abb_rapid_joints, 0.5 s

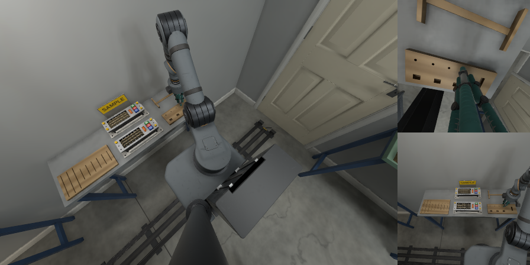R joints 21 -4 46 116 -5 20 -83, 528 -153 34, 0 0 -100, 88 -48 0, 21. Torso joints 864. Base. Camera -13 130 799, 32 -27 -91, -64 -77 0
MoveAbsJ [21.0,-4.2,45.8,116.5,-5.0,20.4,-83.3], vmax, fine, tool0;
g_MoveTo 21.3;
Set_torso [863.8];
Set_base [0.0,0.0,0.0];

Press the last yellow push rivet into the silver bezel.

MoveAbsJ [20.9,-4.1,48.2,116.0,-4.4,18.1,-82.7], vmax, fine, tool0;
g_MoveTo 0.3;
Set_base [0.0,0.1,0.0];
